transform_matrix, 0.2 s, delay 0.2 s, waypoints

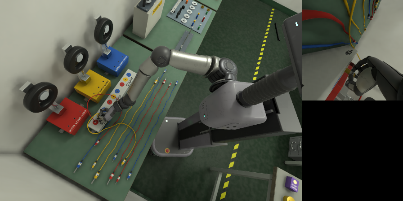R 638 -9 66, 91 -14 -40, 15 99 -1, 0, tips 14 30 89, 15 48 92, 6 38 52, -8 36 47. Base. Camera 474 205 891, -15 -36 -92, -99 -2 17
matrix: -0.396 0.150 0.906 0.638 0.049 0.989 -0.142 -0.009 -0.917 -0.012 -0.399 0.066; gripper: 0.000; thumb: 0.014 0.030 0.089; index: 0.015 0.048 0.092; middle: 0.006 0.038 0.052; ring: -0.008 0.036 0.047
base: 0.000 0.000 0.000

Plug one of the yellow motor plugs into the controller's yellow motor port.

matrix: -0.395 0.150 0.906 0.622 0.058 0.989 -0.138 -0.007 -0.917 -0.002 -0.400 0.090; gripper: 0.012; thumb: 0.014 0.021 0.090; index: 0.014 0.057 0.091; middle: 0.006 0.037 0.056; ring: -0.008 0.035 0.050
